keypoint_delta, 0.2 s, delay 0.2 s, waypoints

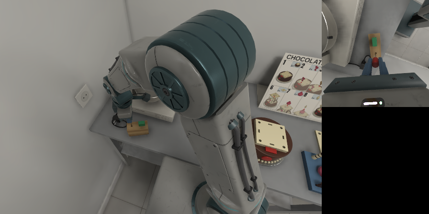R -139 576 334, -1 100 1, 14 1 -99, 18. Base. Camera 720, 0 83 56, 100 0 0

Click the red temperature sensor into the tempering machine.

R503454517502501482497501518 B500500500
